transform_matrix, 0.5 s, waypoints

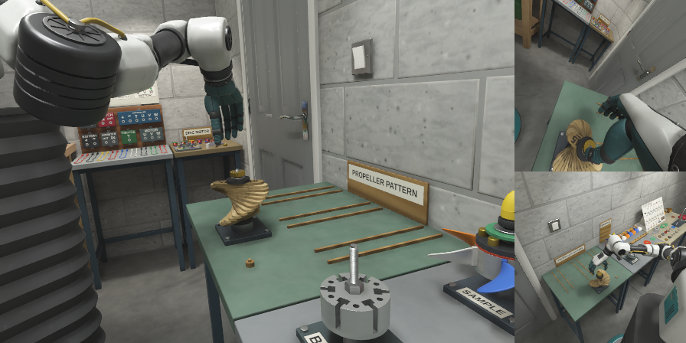R 393 -301 230, 0 0 -100, 80 61 0, 70, tips 15 4 124, 21 89 125, 4 90 125, -13 89 122, -28 91 108. Base. Camera -148 -867 322, 74 63 -22, 64 -77 -7
matrix: -0.606 0.796 -0.004 0.393 0.796 0.606 0.001 -0.301 0.004 -0.003 -1.000 0.230; gripper: 0.070; thumb: 0.015 0.004 0.124; index: 0.021 0.089 0.125; middle: 0.004 0.090 0.125; ring: -0.013 0.089 0.122; little: -0.028 0.091 0.108
base: 0.000 0.000 0.000

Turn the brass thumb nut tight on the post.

matrix: -0.597 0.802 0.001 0.393 0.802 0.597 0.001 -0.269 0.000 0.002 -1.000 0.240; ring: -0.012 0.090 0.122; little: -0.028 0.092 0.108
